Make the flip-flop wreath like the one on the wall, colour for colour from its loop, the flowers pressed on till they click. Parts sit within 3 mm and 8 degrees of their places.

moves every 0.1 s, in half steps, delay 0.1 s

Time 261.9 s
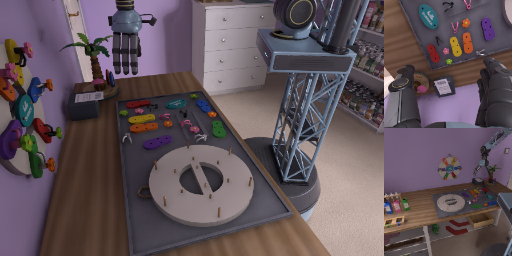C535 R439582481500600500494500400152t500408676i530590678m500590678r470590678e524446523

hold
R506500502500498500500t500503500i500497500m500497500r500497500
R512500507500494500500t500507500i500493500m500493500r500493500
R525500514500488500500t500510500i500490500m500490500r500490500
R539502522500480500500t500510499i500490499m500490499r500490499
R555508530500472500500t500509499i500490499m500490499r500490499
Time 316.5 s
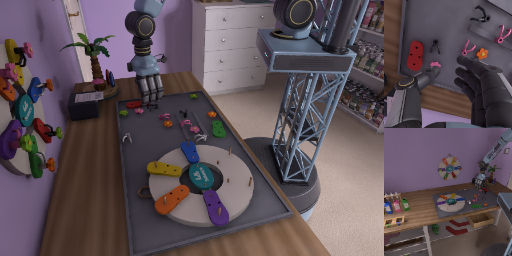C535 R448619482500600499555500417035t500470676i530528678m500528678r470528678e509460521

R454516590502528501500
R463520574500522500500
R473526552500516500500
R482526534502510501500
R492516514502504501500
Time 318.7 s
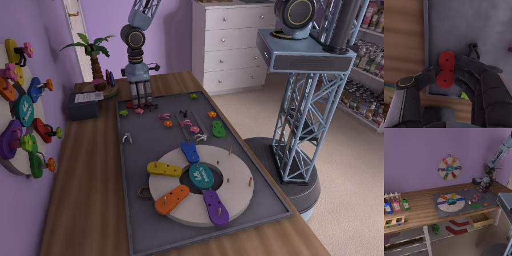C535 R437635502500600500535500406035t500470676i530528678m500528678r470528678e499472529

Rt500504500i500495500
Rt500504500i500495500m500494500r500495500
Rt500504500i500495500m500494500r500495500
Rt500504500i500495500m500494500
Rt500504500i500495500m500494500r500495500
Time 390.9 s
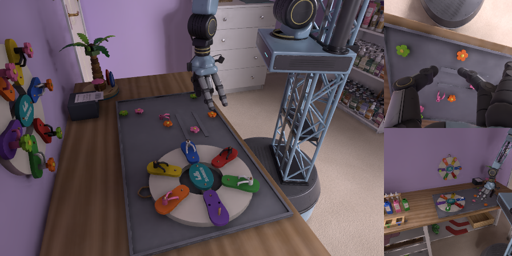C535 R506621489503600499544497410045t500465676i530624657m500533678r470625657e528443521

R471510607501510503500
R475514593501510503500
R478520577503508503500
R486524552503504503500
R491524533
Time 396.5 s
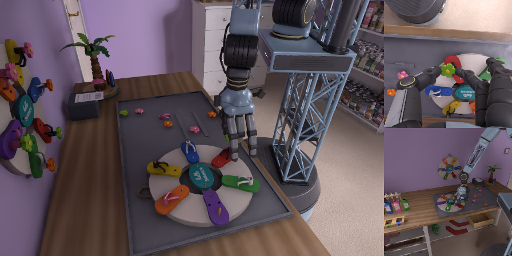C535 R527621414500600501529501404030t500473676i530596676m500526678r470595676e543452471

hold
R501498498
R500498500
hold
hold
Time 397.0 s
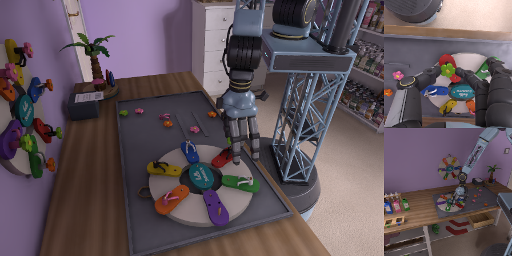C535 R528621411499600500528500404030t500473676i530596676m500526678r470595676e544453470

hold
R497506501496500499500
R496512500494502498500
R496516500
R499516502
R500516500
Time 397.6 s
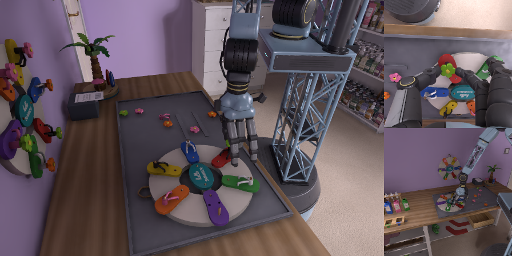C535 R527623411500600497528497404030t500473676i530596676m500526678r470595676e542454470

R500516500
R500514500
R500510500
hold
hold
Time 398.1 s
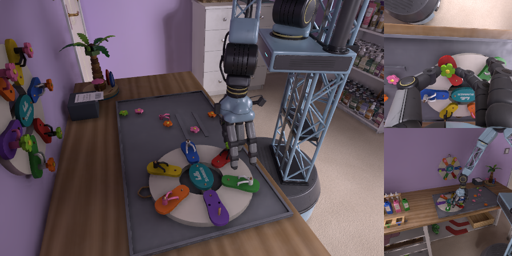C535 R527626411500600497528497404030t500473676i530596676m500526677r470595676e541456468

R500508500
hold
Rt500509498i500499500m500487496r500499500
R500504500t500503499m500495499r500499500
R500502500t500499500i500501500m500500501r500501500
R500502500i500501500m500501500r500501500
R500500500t500499500
Rt500499500
Rt500497500m500502500
Rt500494500i500509495m500505500r500509495
Ri500516491r500517491
Rt500497500i500520487m500503500r500520488
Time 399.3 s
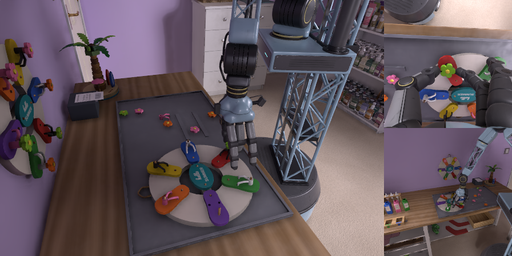C535 R527626411500600497528497404038t500468676i530598675m500530678r470597675e541455468

R500498500i500518487r500517488
R500492500i500513490r500512490
R501484503i500508493r500509493
R500470506i500504496
R498464516500502500500i500502498
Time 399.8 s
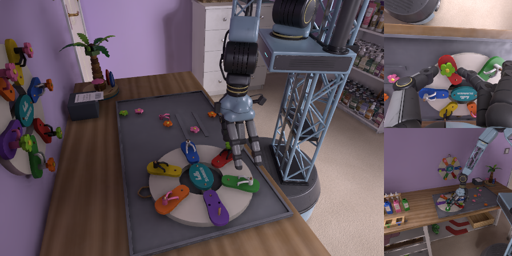C535 R527624411500600497528497404044t500465676i530622659m500532678r470622659e542454469

R493472545501508498500i500502499
R489486573503512499500
R484496597502514501500
R484498607500516500500r500500499
R484500614501518498500
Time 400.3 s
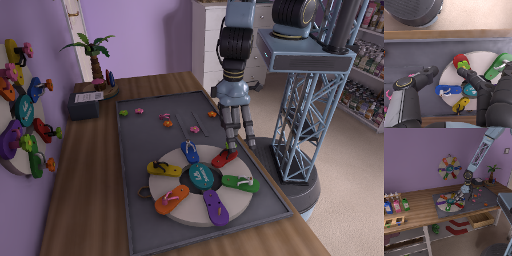C535 R525618425500600498520498402044t500465676i530625657m500532678r470624657e543447479

R481502615503518499500r500501499
R482504611502518501500r500503497
R484506612502518501500r500503497
R483512609503518499500r500505496
R483520603503516499500r500503497
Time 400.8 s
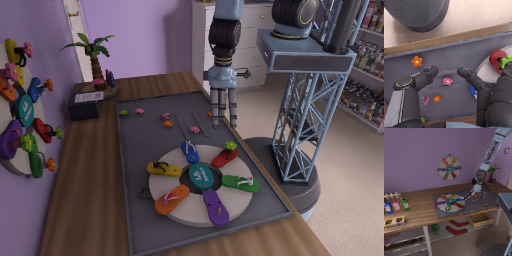C535 R520619455500600498503498400044t500465676i530625657m500532678r470621661e542442493

R487526589503514499500
R490528571502512501500r500504496
R492528548502508501500r500503497
R495528528
R499520514502502501500
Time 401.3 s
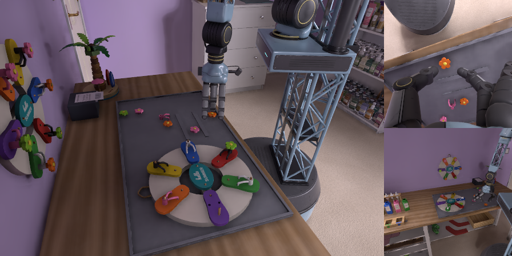C535 R517626477500600499491499400044t500465676i530625657m500532678r470620661e535444499

Rr500503497
R500500500
R500500500r500503497
Rr500506494
Rr500507494
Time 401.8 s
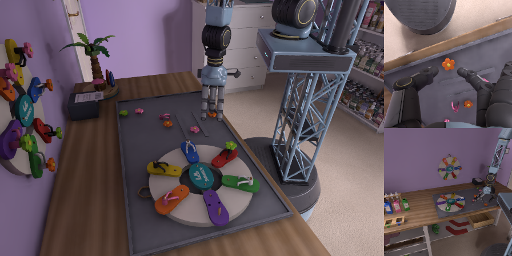C535 R517628479500600500490500400044t500465676i530625657m500532678r470618663e533446496

hold
Rr500504497
Rr500503497
hold
R500502500
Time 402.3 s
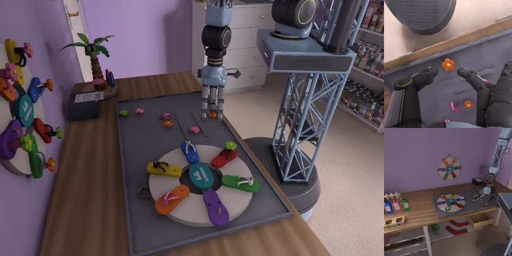C535 R517628479500600500490500400044t500465676i530625657m500532678r470623659e533446496

R500514500
R500526500
R500532500
R502530501502498501500
R502524501
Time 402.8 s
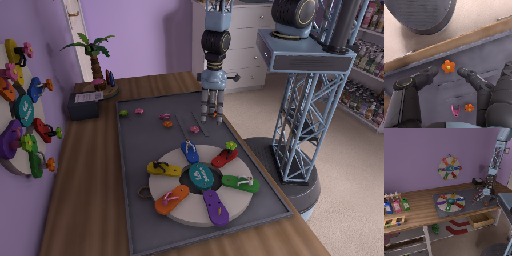C535 R517633479500600500490500400044t500465676i530625657m500532678r470625657e530449492

R501516498
hold
R499502502
hold
hold
